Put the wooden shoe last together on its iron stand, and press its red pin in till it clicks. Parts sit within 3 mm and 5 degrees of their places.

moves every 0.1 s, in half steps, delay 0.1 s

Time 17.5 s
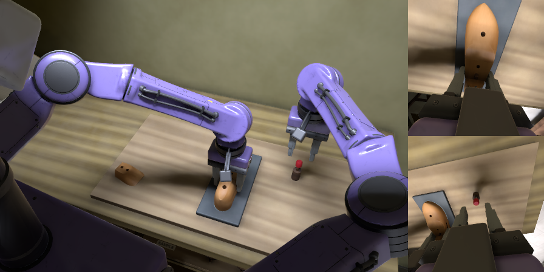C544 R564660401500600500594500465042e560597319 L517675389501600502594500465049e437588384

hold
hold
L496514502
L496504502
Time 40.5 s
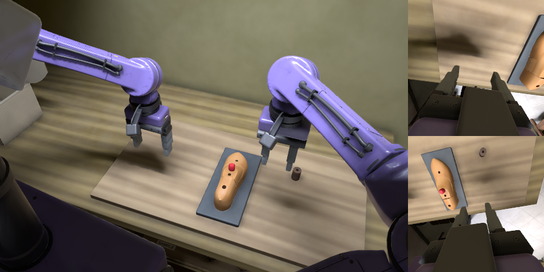C544 R542640377500600500593500464042e563587298 L469657406500600500593500463076e390571394

done
